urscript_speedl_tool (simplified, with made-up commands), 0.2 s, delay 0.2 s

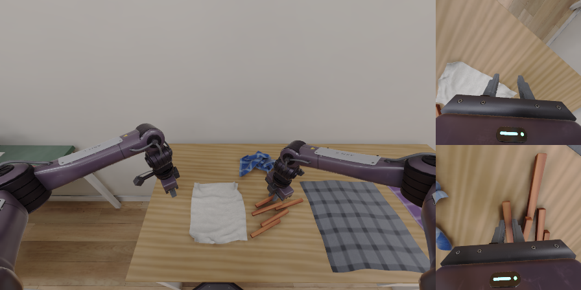R 248 684 352, 0 100 0, 44 0 -90, 15. L -191 609 343, 0 100 0, -51 0 86, 40. Base. Head 0 45. Camera 1532, 0 71 70, 100 0 0

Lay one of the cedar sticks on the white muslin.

right: speedl(in_tool([-0.174, -0.067, -0.041, 0.02, 0.00, 0.37]), a=5)
right: rq_move(230)
left: speedl(in_tool([-0.001, -0.001, -0.001, 0.00, 0.00, 0.00]), a=5)
left: rq_move(162)
set_base([0.000, 0.000, 0.00])
set_head([0.00, 0.00])
